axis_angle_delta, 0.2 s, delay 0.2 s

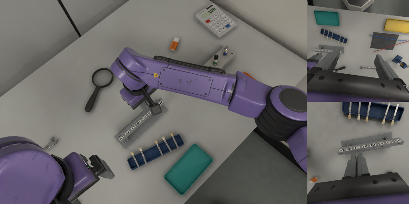R 636 -135 111, 0 0 -100, -9 100 0, 7. L 481 90 312, 0 0 -100, 0 100 0, 94. Camera 347 -33 770, 38 -18 -91, -61 -78 -11

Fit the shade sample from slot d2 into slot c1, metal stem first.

right position: -0.2 0.0 -0.8; rotation: 0.23 -0.40 -0.89 0.1; gripper: 0.5
left position: 0.0 0.0 0.0
